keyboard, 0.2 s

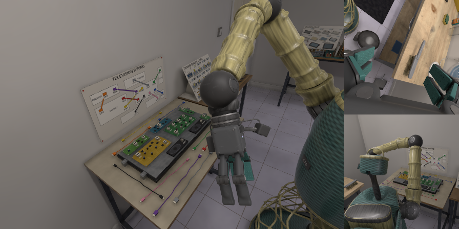R 127 366 228, 14 79 -59, -43 -49 -76, 112. Base. Camera 718, -4 55 83, 100 7 0

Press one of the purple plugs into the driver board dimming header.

> a27 r19 s21 k11 e7 l4
